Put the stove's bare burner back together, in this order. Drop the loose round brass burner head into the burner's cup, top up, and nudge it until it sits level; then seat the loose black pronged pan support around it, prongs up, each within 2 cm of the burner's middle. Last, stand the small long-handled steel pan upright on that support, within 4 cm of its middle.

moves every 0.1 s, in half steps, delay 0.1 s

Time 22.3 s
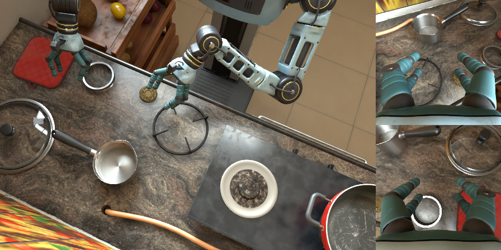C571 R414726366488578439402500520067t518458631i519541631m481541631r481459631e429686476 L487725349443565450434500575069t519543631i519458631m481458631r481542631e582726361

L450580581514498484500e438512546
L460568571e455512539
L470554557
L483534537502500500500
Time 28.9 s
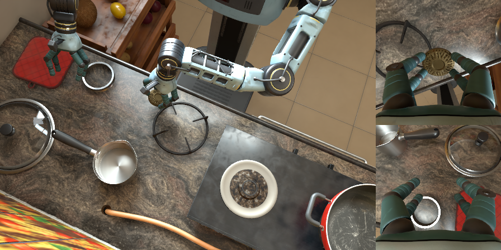C571 R414725366488578438402500520067t518458631i519541631m481541631r481459631e429686476 L489736350475595484430494572046t519530631i519469631m481470631r481531631e577702349

L592464415467488533500e634506463
L592468415466488529500
L594472413469486523500
L596474411470486515500
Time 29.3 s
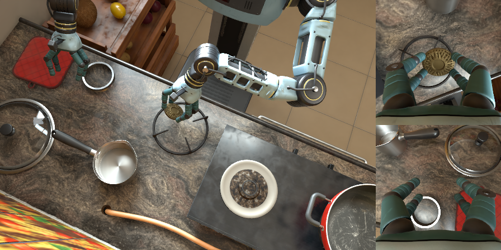C571 R414725366488578438402500520067t518458631i519541631m481541631r481459631e429686476 L504731335460585464427494568045t519530631i519469631m481470631r481531631e599704344

L597476406475486506500
L597478404480486499500e589482503
L596478402490486489500e571472501
L596478402501486482500e553466500
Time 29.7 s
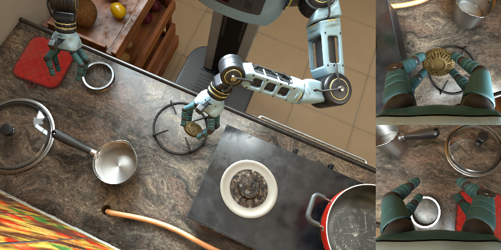C571 R414725366488578438402500520067t518458631i519541631m481541631r481459631e429686476 L519727319462579452422501562045t519530631i519469631m481470631r481531631e614702345

L598478400512486476500e536466499
L598478400518488475500e524468498
L598480400522488474500e512468496
L596480402523490476500e505468495
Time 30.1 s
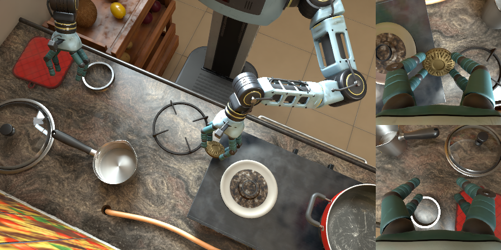C571 R414725366488578438402500520067t518458631i519541631m481541631r481459631e429686476 L535724303477587457418507557045t519530631i519469631m481470631r481531631e620696345

L594484403525490478500e497470494
L591486407526492482500e489474494
L580490417524494486500e483472493
L570496429523496488500e474478492
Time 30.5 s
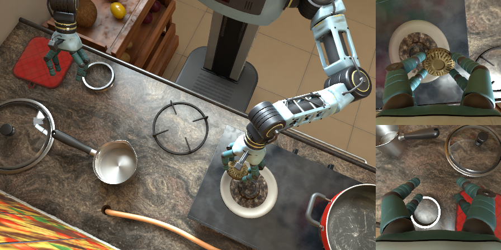C571 R414725366488578438402500520067t518458631i519541631m481541631r481459631e429686476 L550723287488595470417507555045t519530631i519469631m481470631r481531631e619692344

L555502447515498492500
L541508461509500495500
L525508478
L514506488
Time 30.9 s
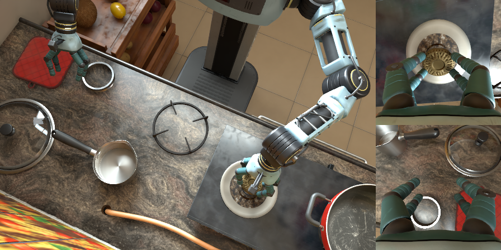C571 R414725366488578438402500520067t518458631i519541631m481541631r481459631e429686476 L558724280492597477417506555045t519530631i519469631m481470631r481531631e616690343

L508502497i501521494m501520495r501479495
hold
Li501521494m501519495r501479494
Li501521494m501519495r501479494
Li501521494m501519495r501479494
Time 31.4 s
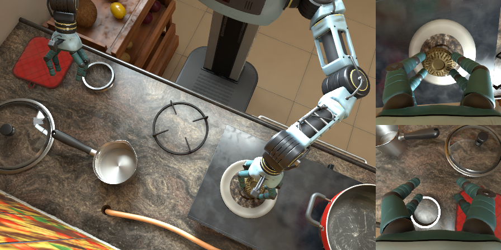C571 R414725366488578438402500520067t518458631i519541631m481541631r481459631e429686476 L559724279492597477417506555045t519530631i519469631m481470631r481531631e617690343

Li501521494m501520495r501479495
Li501521494m501520495r501479495
Li501521494m501520495r501479495
L501498504i501521494m501519495r501479494
Li501521494m501519495r501479494
Li501521494m501519495r501479495
Li502521494m502520495r502479495
Li502521494m502520495r502479495
Lt499488498i502521494m502519495r502479495
Li502521494m502519495r502479495
L501502504i502521494m502519495r502479494
L497512509i502521494m502519495r502479494
L495520509i502521494m502519495r502479494
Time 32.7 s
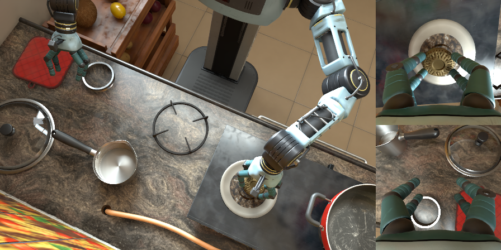C571 R414725366488578438402500520067t518458631i519541631m481541631r481459631e429686476 L558724279492597477417506555045t519531631i519469631m481470631r481531631e617690343

L497522507i502521494m502519495r502479494
L501518504i502521494m502519495r502479494
L500512502i502521494m502519495r502479494
L502508500i502521494m502519495r502479494
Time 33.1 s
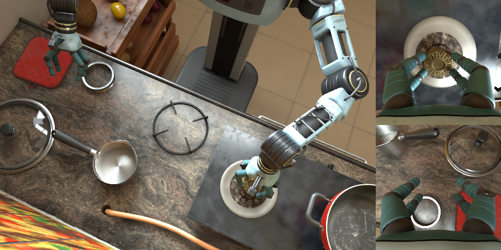C571 R414725366488578438402500520067t518458631i519541631m481541631r481459631e429686476 L558728280493597477417506555045t519531631i519469631m481470631r481531631e617692343

L502504498i502521494m502519495r502479494
L500502498i502521494m502519495r502479494
L499500496i502521494m502519495r502479494
L499500496t500494499i501511498m501510498r501489498
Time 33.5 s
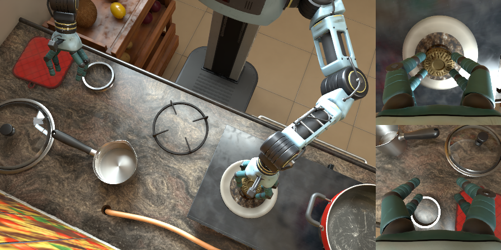C571 R414725366488578438402500520067t518458631i519541631m481541631r481459631e429686476 L557729280492597477417506555045t519531631i519469631m481470631r481531631e616692343

Lt500501500i500499500m500501500r500501500
Lt500502500i500498500m500498500r500502500
Lt500504500i500496500m500496500r500504500
Lt500509500i500491500m500490500r500509500
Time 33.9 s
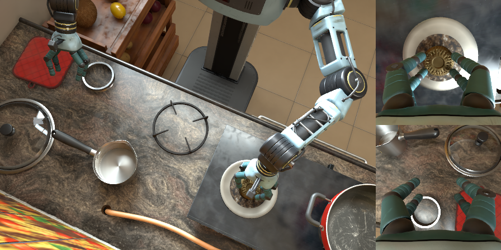C571 R414725366488578438402500520067t518458631i519541631m481541631r481459631e429686476 L557729279493597477417506555047t519532631i519468631m481469631r481532631e616692343

hold
Lm500494500r500505500
hold
hold
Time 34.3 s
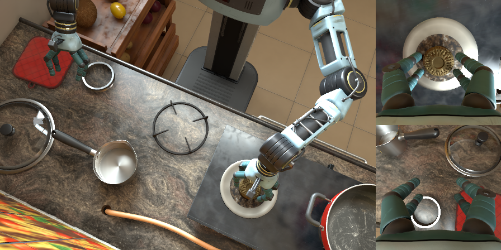C571 R414725366488578438402500520067t518458631i519541631m481541631r481459631e429686476 L557729279492597477417506555063t519540631i519460631m481460631r481540631e616692343

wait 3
L501476504t500488500i500512500m500512500r500488500
L496454511498502502500
L481442535497506505500t500488500i500512500m500512500r500488500
L465446560495512509500t500488500i500512500m500512500r500488500
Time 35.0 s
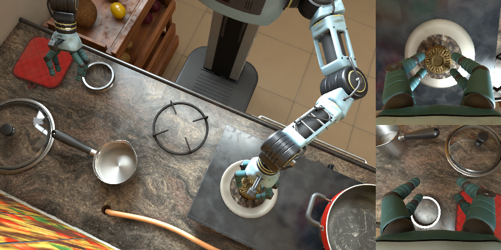C571 R414725366488578438402500520067t518458631i519541631m481541631r481459631e429686476 L556724281491597476417506556042t519529631i519471631m481470631r481529631e616691343

L450462584492520513500t500489500i500512500m500512500r500488500e527502506
L442480600491528518500t500499499i500503499m500503499r500497499e540512512
L438496609489534522500t500494498i500511497m500510497r500490497
L436508611489536524500t500499500i500502499m500502499r500498499
